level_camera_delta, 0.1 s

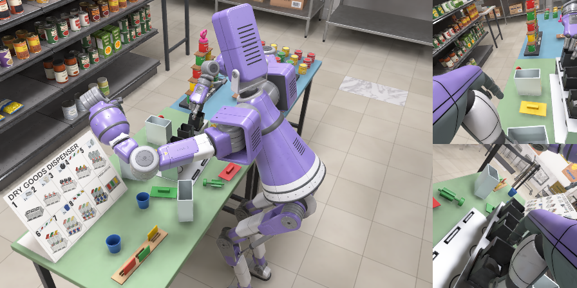R -62 1068 1524, -16 99 -6, -38 -12 -92, 34, tips 15 13 124, 15 79 125, 6 45 63, -10 42 56. L -341 937 1270, 29 96 4, 13 0 -99, 55, tips 15 1 124, 15 -94 125, 6 -43 74, -10 -40 66. Base. Camera 1248, 2 63 78, 100 -3 0

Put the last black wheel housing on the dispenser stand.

R493506498505499489485t501514499i502485498m500500500r500500501 L499500500t500500500i500500500m500499499r500500499 B500500500
